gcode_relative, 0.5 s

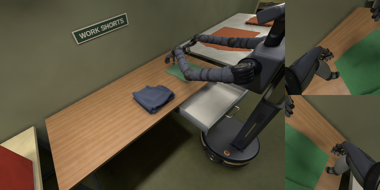R 739 -137 240, 0 0 -100, 99 11 0, 55, tips 15 12 125, 21 82 126, 4 82 126, -13 82 122, -28 84 109. L 737 97 239, 0 0 -100, -100 10 0, 56, tips 15 -11 125, 21 -82 125, 4 -82 126, -12 -82 122, -27 -84 109. Base. Camera -119 998 1013, 63 -35 -69, -61 -78 -16

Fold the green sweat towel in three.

T1 G91 G1 X27.0 Y3.2 Z-50.5 A-0.2 B-0.2 C0.0 S55.6
T2 G91 G1 X26.6 Y3.9 Z-50.3 A0.0 B0.0 C0.0 S55.7
